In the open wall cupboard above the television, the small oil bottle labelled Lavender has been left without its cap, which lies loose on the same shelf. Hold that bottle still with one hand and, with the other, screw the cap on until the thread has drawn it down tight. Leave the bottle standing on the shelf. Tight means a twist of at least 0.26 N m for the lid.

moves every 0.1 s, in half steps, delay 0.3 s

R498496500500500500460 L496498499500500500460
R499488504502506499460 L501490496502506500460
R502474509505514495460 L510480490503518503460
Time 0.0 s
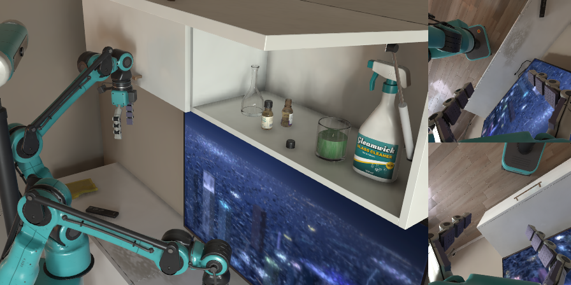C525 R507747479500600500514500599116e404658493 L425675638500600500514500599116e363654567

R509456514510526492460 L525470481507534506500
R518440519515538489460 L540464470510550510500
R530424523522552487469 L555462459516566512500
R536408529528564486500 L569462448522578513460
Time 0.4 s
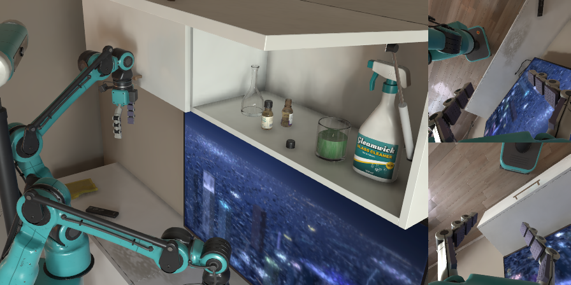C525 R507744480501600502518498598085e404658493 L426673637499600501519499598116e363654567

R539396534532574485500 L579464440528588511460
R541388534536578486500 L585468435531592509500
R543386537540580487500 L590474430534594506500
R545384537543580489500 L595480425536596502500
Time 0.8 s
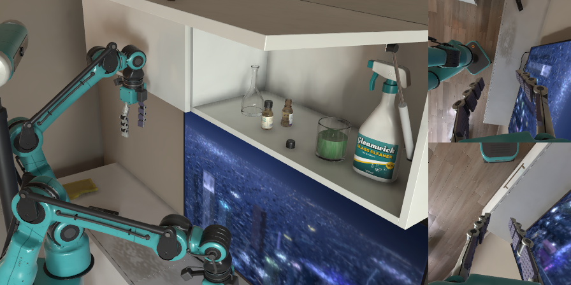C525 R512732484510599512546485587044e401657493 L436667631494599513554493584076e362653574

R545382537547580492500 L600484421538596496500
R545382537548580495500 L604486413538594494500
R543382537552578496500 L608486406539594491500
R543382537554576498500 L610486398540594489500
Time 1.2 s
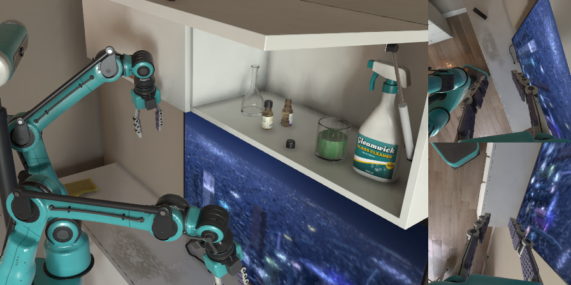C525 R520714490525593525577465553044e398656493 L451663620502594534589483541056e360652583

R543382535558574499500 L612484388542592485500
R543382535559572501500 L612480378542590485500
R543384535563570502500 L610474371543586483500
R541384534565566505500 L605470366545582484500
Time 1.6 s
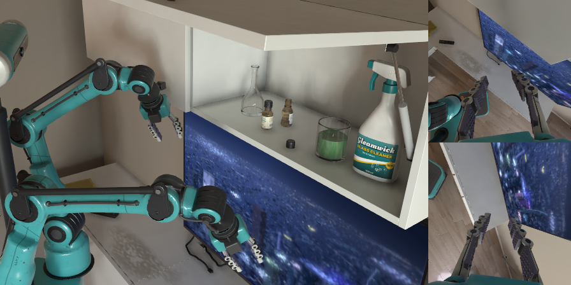C525 R527695496540584536590456504044e398655493 L469661604528584547596476485056e359652590

R539386534565562505500 L599466365544576486500
R536392531564558507500 L592464367544570486500
R533402528560552508500 L584464378540562487500
R527416525554542506500 L572466391536552488500
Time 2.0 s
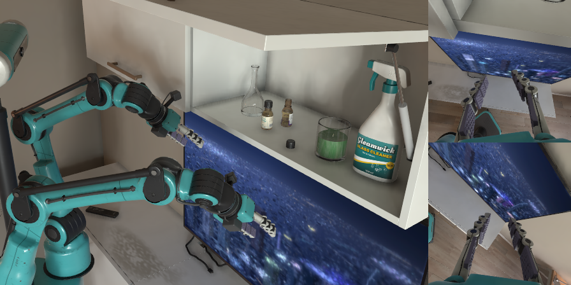C525 R535676502554571545583466455044e399656493 L488657583557568546575480437056e362652595

R520430519544534504500 L557470413529540490500
R515446516534526504500 L544474432522530493500
R509462512524518501500 L528482457515520495500
L514488476
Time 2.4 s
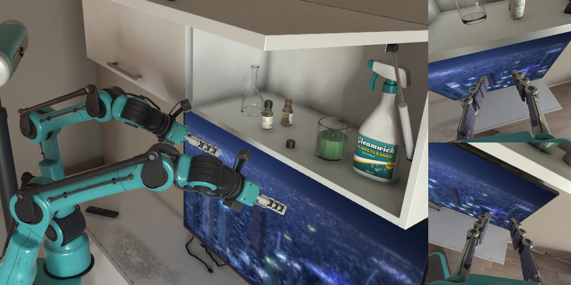C525 R540661506564559549566489426044e400656493 L501652563575554538549493413056e368651594

hold
hold
hold
hold
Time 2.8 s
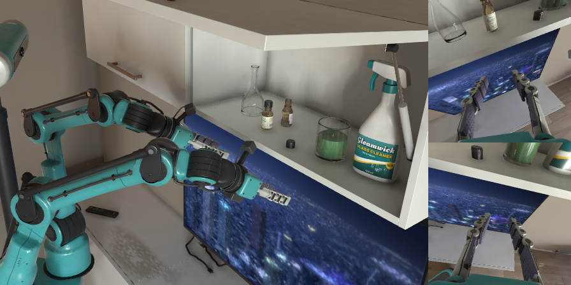C525 R542656508568553550559500419044e401656493 L506649556580549534539500408056e372650592

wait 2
R496494501 L495496503
hold
L495494503
R496496501
hold
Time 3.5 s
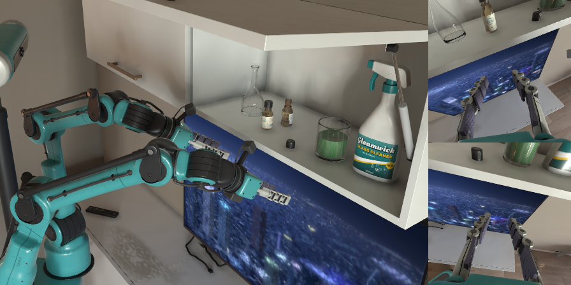C525 R542655508569553550559500419044e400656493 L506649556581549534539500408056e372650592

hold
R496494501
R496488501e506494499 L496488501e502490499
R498474501e506480499 L496476501e502478499
R498458501e509464498 L496458501e502462499
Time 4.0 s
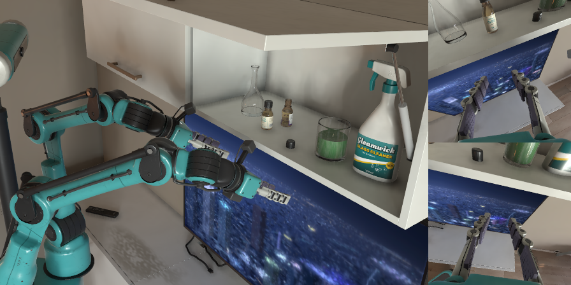C525 R542655508569553550559500419044e400656493 L506649556581549534539500408056e372650592

R498442501e511456498 L498442501e505450497
R496434501e513452497 L498434501e507446496
R498436501e511450498 L498436501e505446495
R498438501e511450498 L498438501e505446497
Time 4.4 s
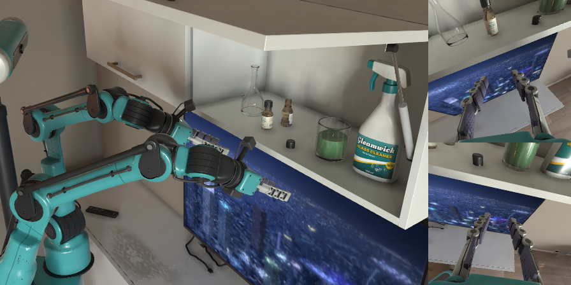C525 R542652508569553550559500419044e400654493 L506646556581549534539500408056e372647592

R498440501e509450498 L498442501e502446499
R496442501e506450499 L498444501e502446499
R496444501e504450499 L496446501e502446499
R496446501e504448499 L496446501e502446499
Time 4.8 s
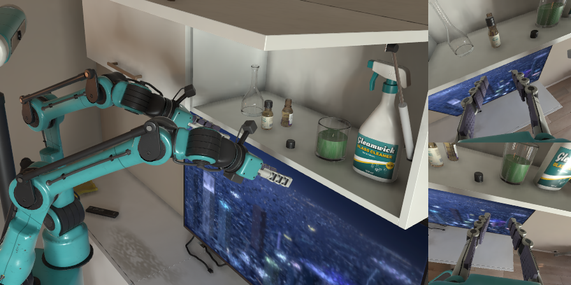C525 R542642508569553550559500419044e401645493 L506636556581549534539500408056e373639592

R498444501e506448499 L496444501e502446499
R498446501e504448499 L498444501e502446499
R498450501e502448499 L498450501e500446500
R498462501e498448500 L498462501e498450501
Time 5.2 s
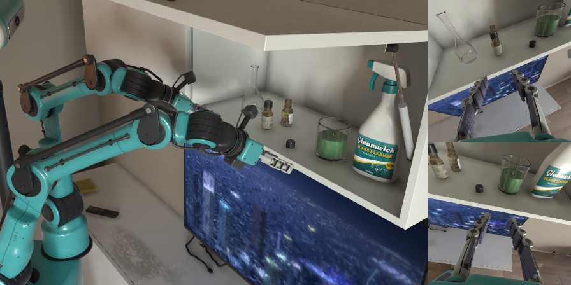C525 R542633508569553550559500419044e401637493 L506627556581549534539500408056e373630592

R496476501
L496488501
hold
hold
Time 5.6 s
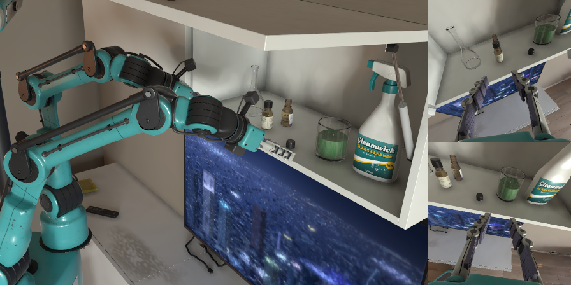C525 R542625508569553550559500419044e401628493 L506619556581549534539500408056e372621592

hold
hold
L500496502
L519502508
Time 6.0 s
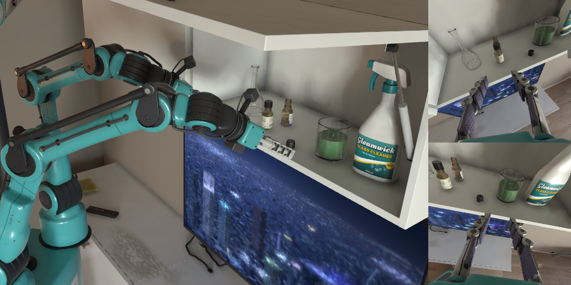C525 R542624508569553550559500419044e400625493 L506618556581549534539500408056e372619592

L543508518
L573516529500498500500
L597522541
L616526547500498498500
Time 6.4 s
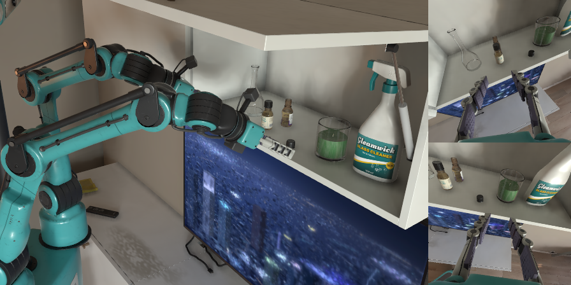C525 R542624508569553550559500419044e400625493 L508618557581549534539500408056e372619592

L622526551
L615524551
L602520548
L581514539
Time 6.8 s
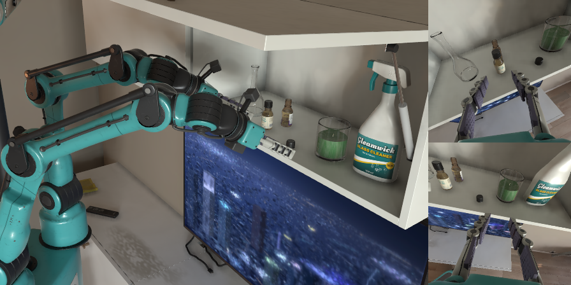C525 R542624508569553550559500419044e400625493 L524623563580549535540500408056e379619587

L561510530
L535504518
hold
hold
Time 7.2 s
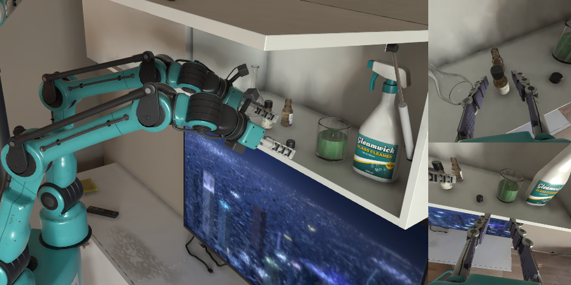C525 R542624508569553550559500419044e400625493 L541626570580548535540500408056e391620583

hold
hold
hold
hold
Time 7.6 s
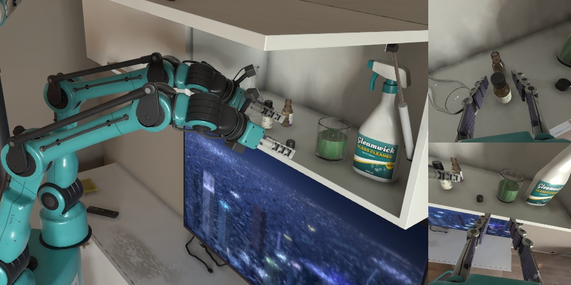C525 R542624508569553550559500419044e400625493 L545627572580548535540500408056e394620582

hold
L496496499
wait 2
L498496500
hold
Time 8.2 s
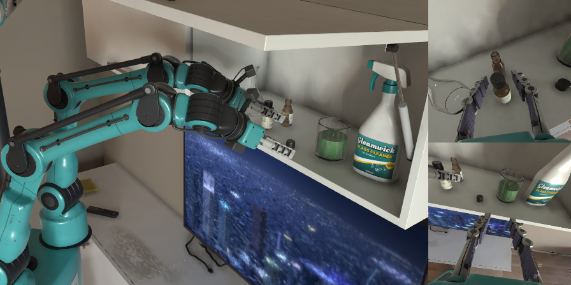C525 R542624508569553550559500419044e400625493 L545627572580548535540500408056e394620582

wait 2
L511502507
L527508515500498500500
L539510519
L541510520
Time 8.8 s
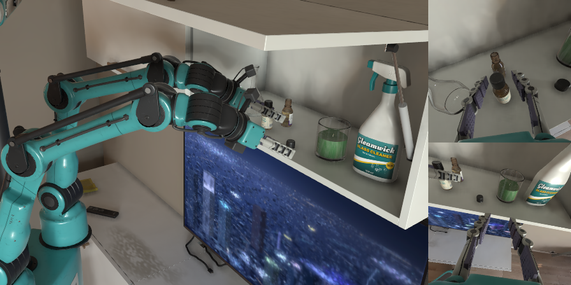C525 R542624508569553550559500419044e400625493 L545627572580548535540500408056e395620582

L533506518
L524502514
L512498509
hold
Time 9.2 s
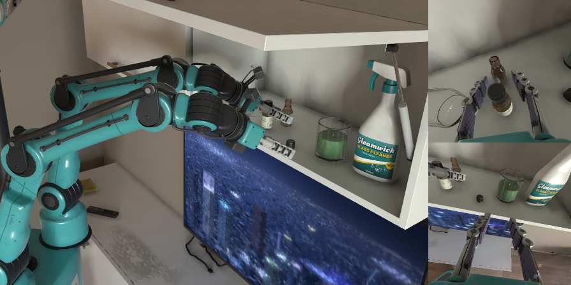C525 R542624508569553550559500419044e400625493 L551629574580548535540500409056e399621581

hold
L498496501500500500460
L498496501500500500460
L498496501500500500460
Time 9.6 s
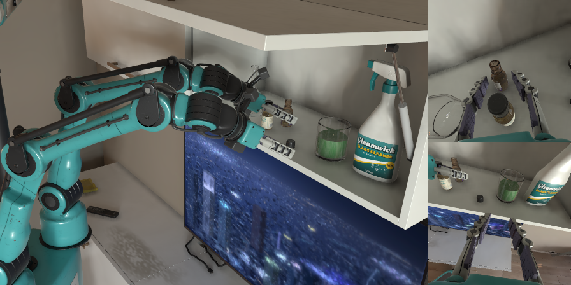C525 R542624508569553550559500419044e400625493 L554630576580548535540500409056e402622580

L496496499500500500460
L496496499500500500461
hold
hold
hold
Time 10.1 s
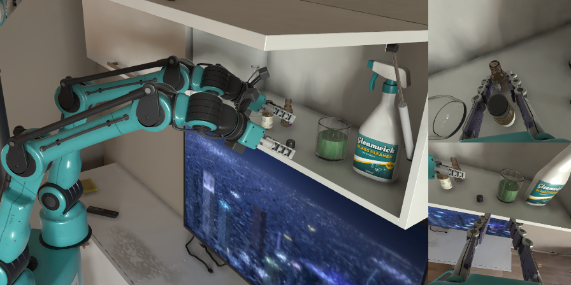C525 R542624508569553550559500419044e400625493 L554629576580548535540500409030e402622580

hold
L496488501
L496476501
L498462501
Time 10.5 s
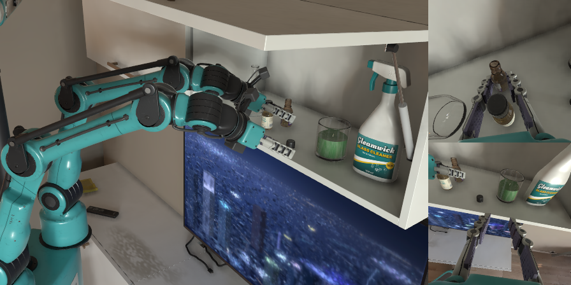C525 R542624508569553550559500419044e400625493 L554629576580548535540500409030e402622580

L498450501
L498440501
L497436497
L495436485
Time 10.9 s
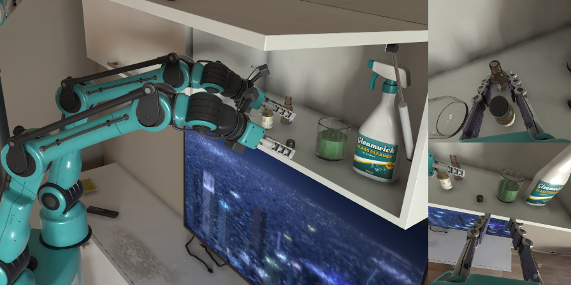C525 R542624508569553550559500419044e400625493 L554627576580549535540500409030e403622580

L496440464
L495454431
L492472400502504499500
L470490382502510499500
